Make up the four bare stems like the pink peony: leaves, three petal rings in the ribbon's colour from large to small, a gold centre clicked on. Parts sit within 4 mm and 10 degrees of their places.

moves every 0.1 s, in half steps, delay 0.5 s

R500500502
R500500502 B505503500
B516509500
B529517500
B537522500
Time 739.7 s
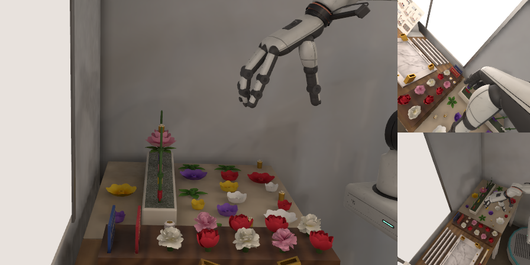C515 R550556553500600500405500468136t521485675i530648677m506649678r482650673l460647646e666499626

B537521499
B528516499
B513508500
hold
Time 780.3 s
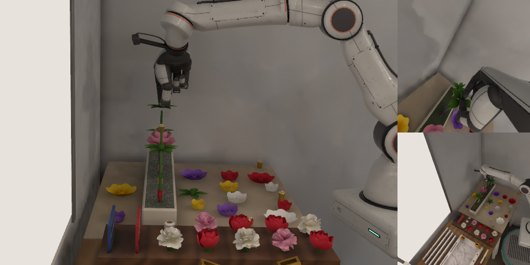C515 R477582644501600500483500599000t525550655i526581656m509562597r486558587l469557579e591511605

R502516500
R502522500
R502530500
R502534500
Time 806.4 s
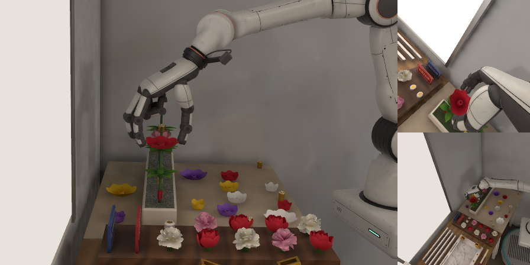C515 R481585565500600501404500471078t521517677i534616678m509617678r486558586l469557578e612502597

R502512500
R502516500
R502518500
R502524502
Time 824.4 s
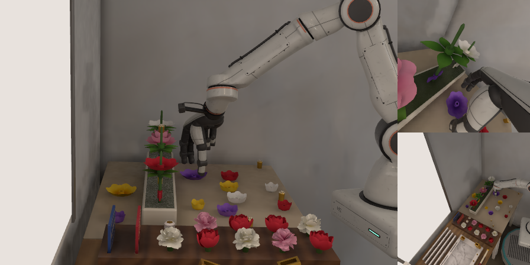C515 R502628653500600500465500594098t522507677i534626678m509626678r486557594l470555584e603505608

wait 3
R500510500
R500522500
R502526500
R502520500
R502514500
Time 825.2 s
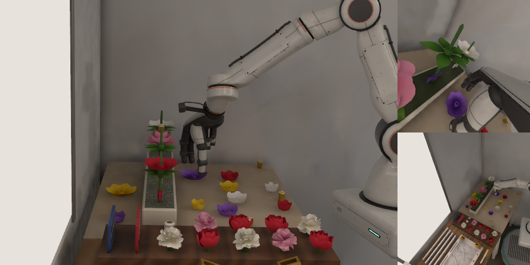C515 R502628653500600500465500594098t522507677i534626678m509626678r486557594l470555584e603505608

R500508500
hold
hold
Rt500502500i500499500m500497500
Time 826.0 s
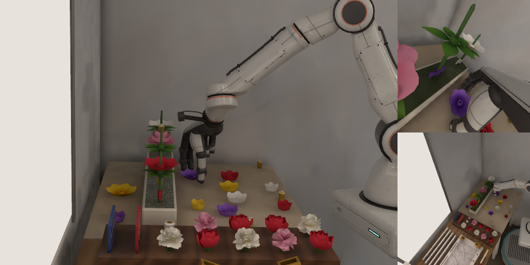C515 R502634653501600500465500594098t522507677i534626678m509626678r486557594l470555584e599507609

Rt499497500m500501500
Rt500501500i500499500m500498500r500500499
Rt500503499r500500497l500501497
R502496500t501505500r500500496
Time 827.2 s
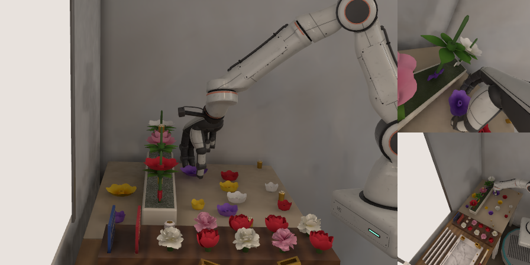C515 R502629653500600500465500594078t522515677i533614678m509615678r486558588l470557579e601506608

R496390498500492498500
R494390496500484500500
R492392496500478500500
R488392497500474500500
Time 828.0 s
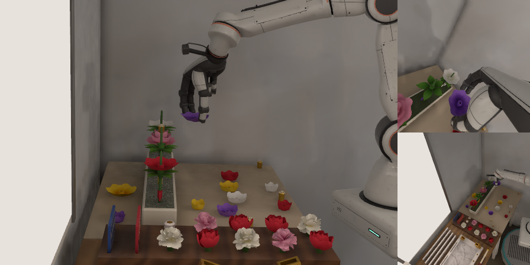C515 R500581652500600501455500589078t522514677i534613678m509615678r486558586l469557578e620500605

R459484482500484500500
R453514480500486500500
R447544477500486502500
R445560477500486502500
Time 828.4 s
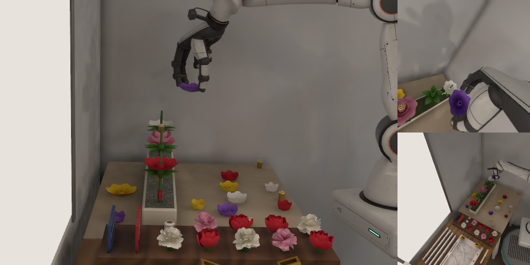C515 R496562651500600500440500580078t522514677i534613678m509615678r486558586l469557578e621499605

R453562480
R465554488
R482542495
R492530498
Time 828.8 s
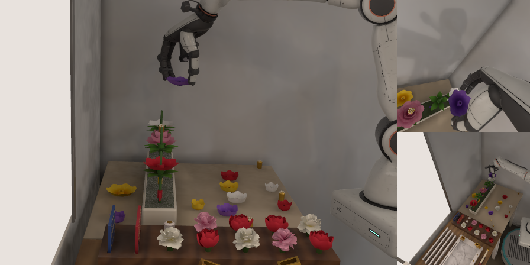C515 R486561646501600501431501572078t522514677i534613678m509615678r486558586l469557578e615501606

R500514500
hold
hold
hold
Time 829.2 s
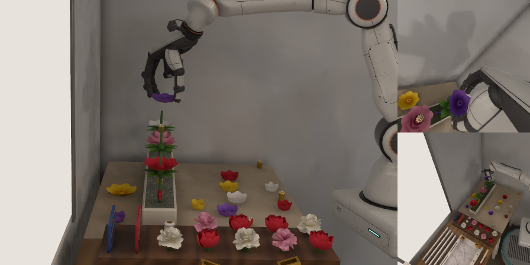C515 R477573643501600501427501568078t522514677i534613678m509615678r486558586l469557578e607503607

R500498504
R498498506
R500502504
R502506500
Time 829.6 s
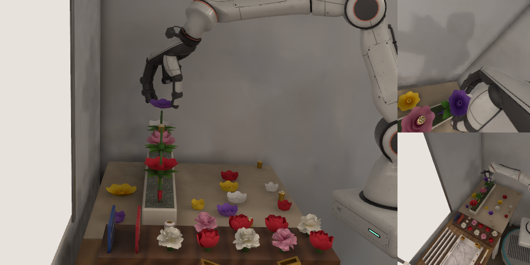C515 R476576643501600501427500569078t522514677i534613678m509615678r486558586l469557578e605504607

R502508500
R502512500
R504516500
R504518500
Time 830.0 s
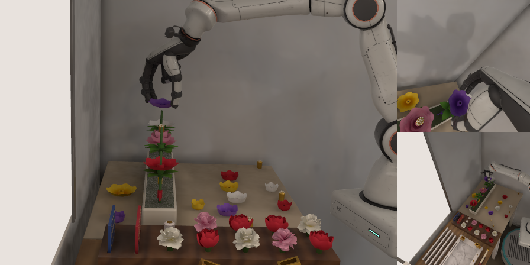C515 R476576644501600501427500568078t522514677i534613678m509615678r486558586l469557578e605504607

R502524500
R502530500
R502532500
R502528500
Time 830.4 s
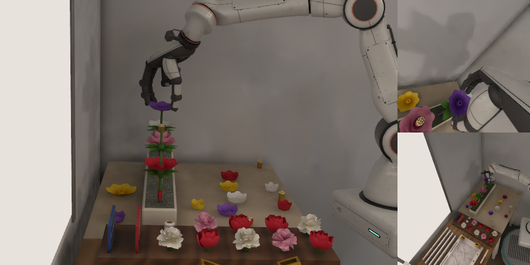C515 R476579644501600501427500569078t522514677i534613678m509615678r486558586l469557578e605504607

R502518500
R502512500
R502504500
R502502500t501503500
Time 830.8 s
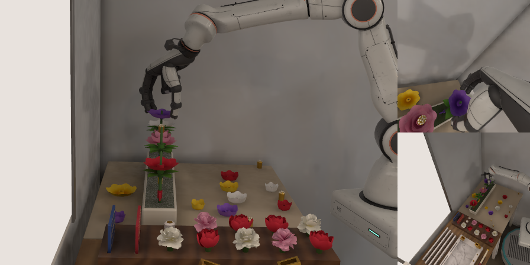C515 R476585644501600500427500569078t522514677i534613678m509615678r486558586l469557578e604504607

Rt500501500i500499500m500499500
Rt500499500i500501500m500501500
Rt500499500i500502500m500502500
Rt500498500i500503500m500502500
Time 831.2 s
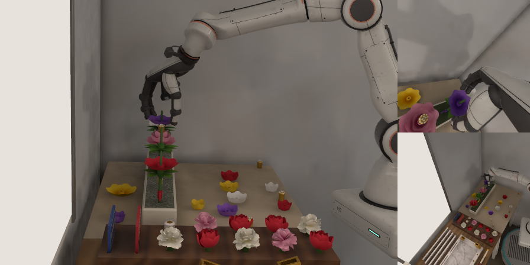C515 R476589644501600500427500569078t522514677i534613678m509615678r486558586l469557578e603505607

Rt500497500i500503500m500503500
Rt500494500i500507500m500507500r500500501l500500501
Rt500493500i500510500m500509500r500500503l500500502
Rt500497500l501498504
Rr500500503l501498504
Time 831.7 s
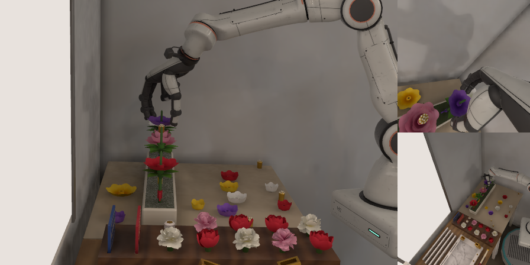C515 R476590644501600501427500569081t522513677i534614678m509616678r486558586l469557578e603505607

Rr500500503l501499503
Rr500500503l500500502
Rr500499502
Rr500499502
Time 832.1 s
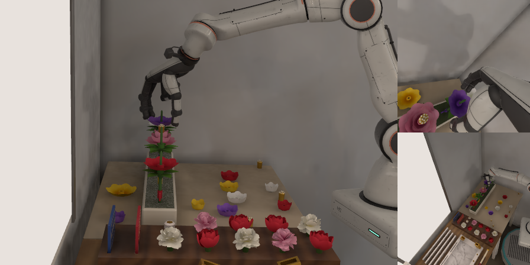C515 R476590644501600501427500569096t522506677i534624678m509625678r486558588l469557580e603505607

Rl501500501
R502496500
R502484500
R502470498
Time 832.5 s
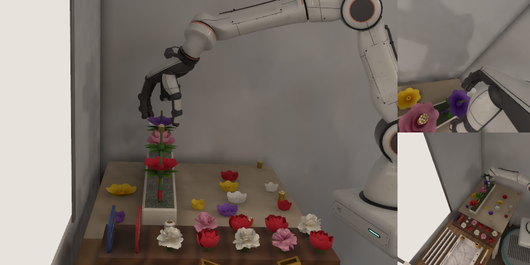C515 R476590644501600501427500569098t522507677i534626678m509626678r486558592l469555584e603505607

R499456488
R495452474
R490456460502502498500
R488468449502504496500
R473488437504506496500
R457508430506506494500
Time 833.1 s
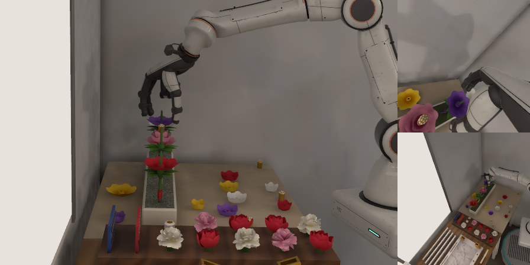C515 R475587643500600501427500569098t522507677i534626678m509626678r486557594l470555585e604505607

R443530431506508494500
R437548433506510494500
R441566441506512492500
R450580450508510492500
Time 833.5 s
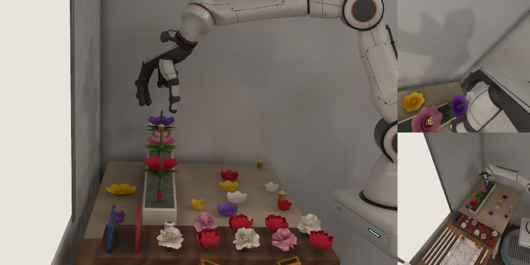C515 R473578636502600501428500570098t522507677i534626678m509626678r486557594l470555585e603505605

R460592464506510494500
R471598473504508494500
R481604483504506496500
R487602489
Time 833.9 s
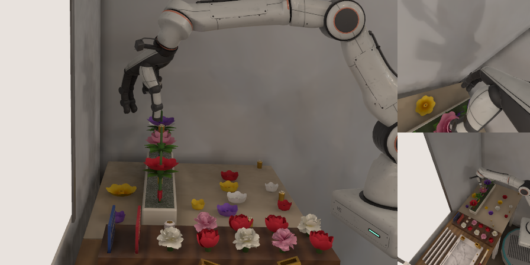C515 R462583621506600506433500574098t522507677i534626678m509626678r486557594l470555585e588513600

R494590494
R498574498500500502500
R502554500
R502534500
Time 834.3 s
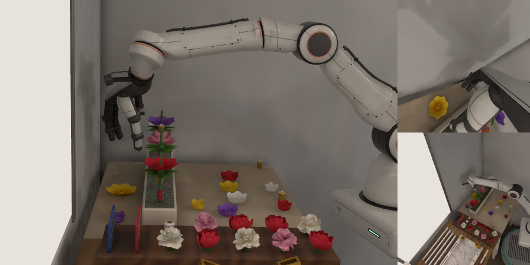C515 R453603612514599510439501580098t522507677i534626678m509626678r486557594l470555585e571528594

R502512500
R502502500
hold
hold
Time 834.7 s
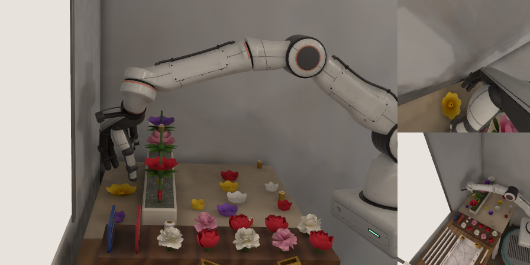C515 R451625611515598511441500580098t522507677i534626678m509626678r486557594l470555585e565536593

R502510500
R502520500
R502526500
R502520502500500500500
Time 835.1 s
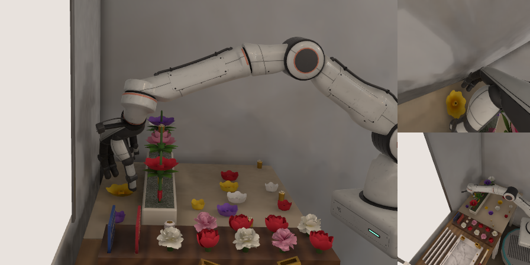C515 R451628611514598511440500580098t522507677i534626678m509626678r486557594l470555585e565536593

R502512502
R500506500
hold
R502500500
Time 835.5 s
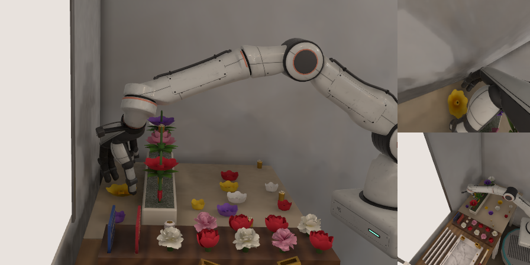C515 R451631611514598511441500580098t522507677i534626678m509626678r486557594l470555585e565537592

Rt500502500i500496500m500497500
Rt500508500i500490500m500492500
Rt500511500i500486500m500488500
Rt499511500i500488500m500488500
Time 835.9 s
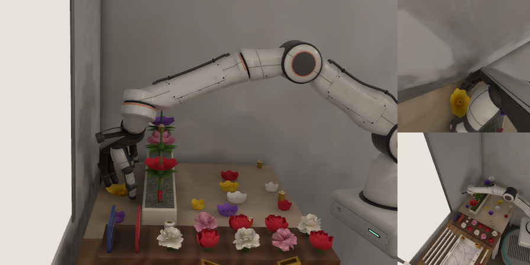C515 R451634611515598511441500580098t522507677i534626678m509626678r486557594l470555585e564538592

Rt499502500i500499500m500495500
Rt500499500i499500500m499500500
Rt501503500i499498500m500499500r500500498l500501498
Rm500499500r500500496l500501497
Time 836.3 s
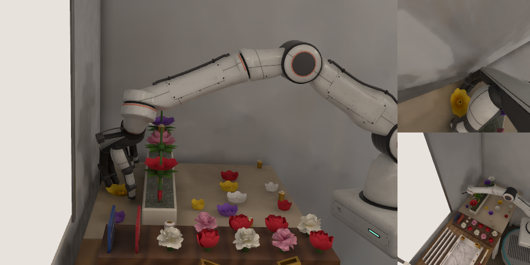C515 R451634611514598511441500580086t522512677i534618678m509620678r486557594l470555585e564538592

R502496500r500500496l501500496
R502484500t500504500r500500496l501501496
R502468500r499501497l500501497
R502442500m500498500r499501497
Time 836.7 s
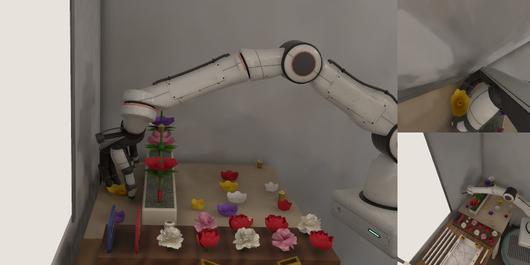C515 R451634611514598511441500580080t521513677i534615678m509614678r486557594l470555585e564538592

R504418500
R506400498
R506394496
R510392494500496498500
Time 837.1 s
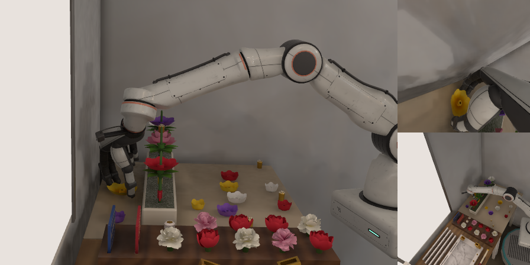C515 R451632611514598511441500580079t521514677i534614678m509614678r486557588l470556580e564538592

R514394491500490498500
R517394487500484500500
R525400481500482500500
R537406472500480500500
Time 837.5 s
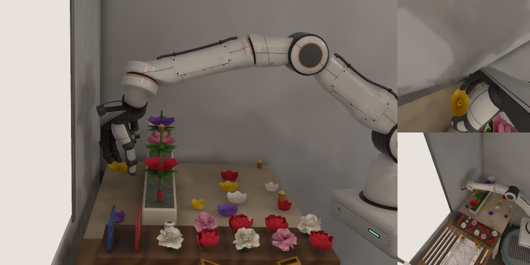C515 R452614610514598511441500580078t521514677i534614678m509613678r486558587l469557579e568533593

R546416466500480500500
R556430463500482498500
R562444463500486498500
R564464461500490498500
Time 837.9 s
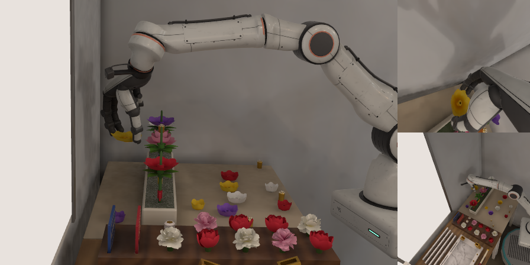C515 R454591608513598512434500575078t521514677i534614678m509613678r486558587l469557579e573526593

R562482459
R554504461
R543520470
R527526483498500498500
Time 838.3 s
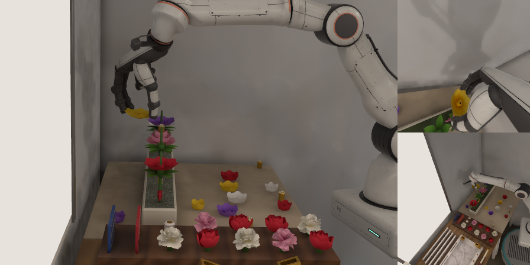C515 R465574600511598514424500564078t521514677i534614678m509613678r486558587l469557579e586515592

R514522493
R506512500
hold
R502498502500500500500
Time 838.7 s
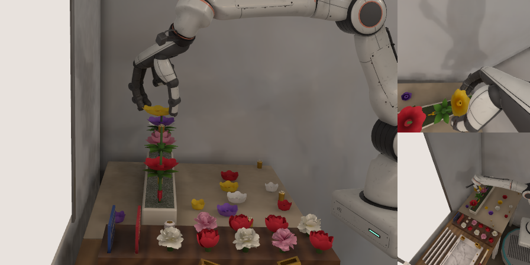C515 R477572592511598515421499562078t521514677i534614678m509613678r486558587l469557579e599507592

hold
R500500502
R498502502502500498500
R496506502504500498500
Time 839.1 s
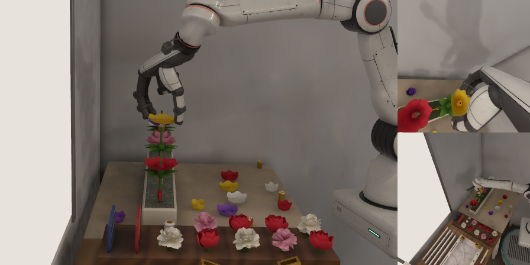C515 R479576590511598514421500562078t521514677i534614678m509613678r486558587l469557579e602506592

R498510500
R502512500
R502514502500500500500
R502518502
R502526502
R502530502
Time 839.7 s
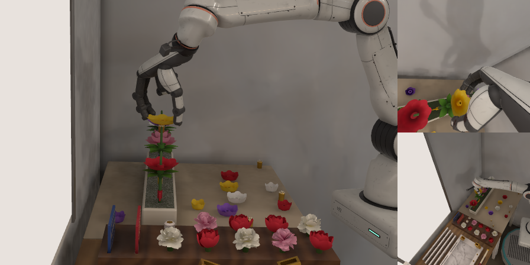C515 R479577591512598515421500562078t521514677i534614678m509613678r486558587l469557579e600507591

R502532500
R502530500
R502520500t499504499i500498500r500501499l501500499
R502512502
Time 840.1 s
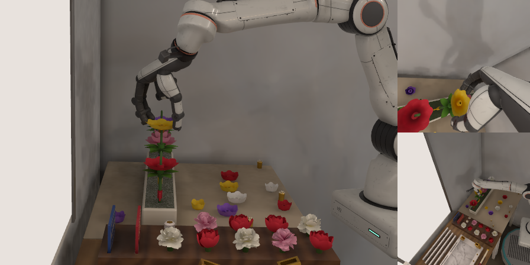C515 R479582591513598516421500562078t521514677i534614678m509613678r486558587l469557579e600507591

R502504502
Rt500503500i500498500
Rt500501500i500499500m500499500
R502498500t500499500i500501500m500501500l500500501
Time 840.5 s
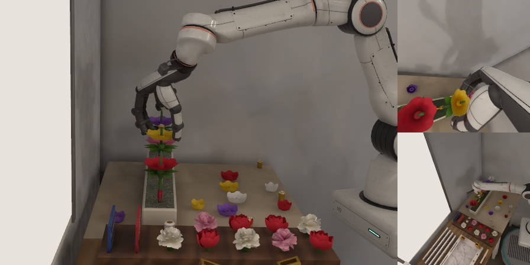C515 R479588591513598516421500562078t521514677i534614678m509613678r486558587l469557579e599507591

Rt500499500i500502500m500502500
Rt500498500i500502500m500502500
Rt500497500i500503500m500503500
Rt500494500i500507500m500508500r500499502l501500501
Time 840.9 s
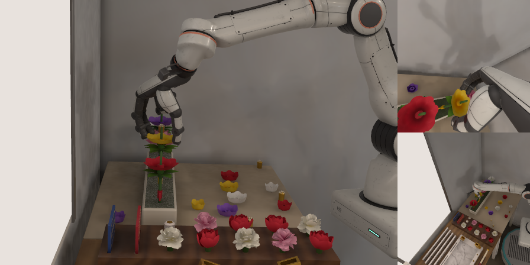C515 R479590591513598516421500562078t521514676i534614678m509613678r486558586l470557578e599507591

Rt501493500i500509500m500510499r500498504l500500502
Rt501496500r500498504l500500502
Rr500500503l500500502
Rm500501500r500500503l500500502
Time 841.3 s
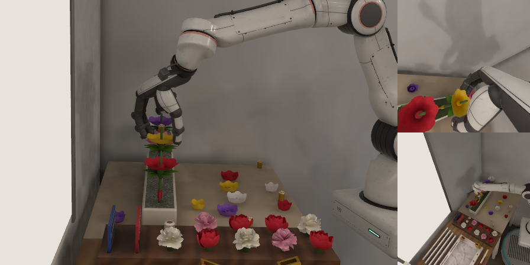C515 R479590591513598516421500562082t520512676i534616678m509616678r486558586l469557578e599507591

Rr500500503l501500502
Rt500501500l501500502
Rl501499501
Rl500499501
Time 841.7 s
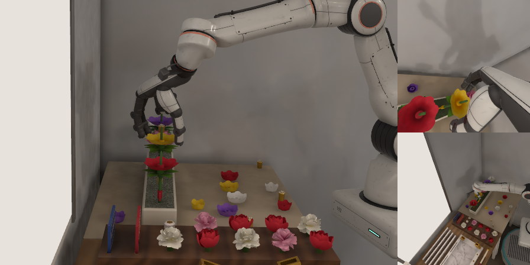C515 R479590591513598516421500562098t521506676i534625678m509625678r486557590l469557580e599507591

Rl500499501
hold
R502496502
R502486502
R504474502
R512466501
R524464503500502500500t500505500i500497500m500497500
R550468508498506502500t500510500i500491500m500492500
